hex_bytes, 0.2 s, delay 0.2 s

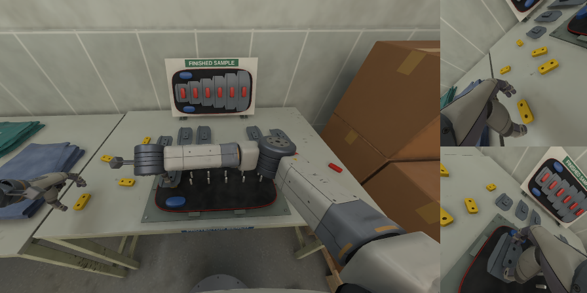R -188 464 334, 0 100 0, -5 0 100, 55, tips 15 11 124, 24 81 125, 6 81 125, -10 42 56, -22 41 51. L -517 480 251, 0 100 0, 4 0 -100, 72, tips 14 -3 125, 24 -90 125, 6 -90 126, -10 -41 66, -21 -39 60. Base. Head -4 44. Camera 538, 0 69 72, 100 0 0

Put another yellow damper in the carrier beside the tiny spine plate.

8027FE8398008008009588008008008008008008008008008008008008008008008008008008008008003E2800800800800800800800800800800800800800800800800800800800800
